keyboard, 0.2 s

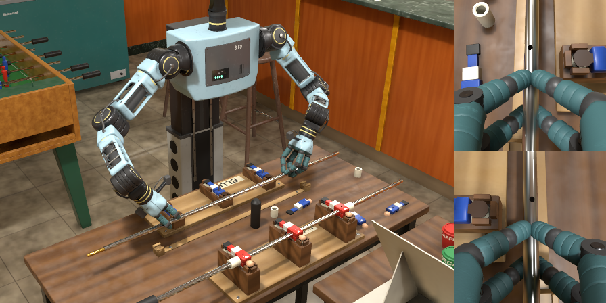R -165 1000 1411, 50 81 29, 59 -8 -80, 0, tips 19 -6 130, 19 7 130, -19 7 131, -19 -5 130. L 216 999 1695, -43 81 -40, -60 8 79, 0, tips 19 7 130, 19 -6 130, -19 -6 130, -19 6 131. Base. Camera 1922, 0 48 88, 100 0 0

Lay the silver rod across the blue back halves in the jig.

R> a15 r7 w21 L> a15 r6 w20
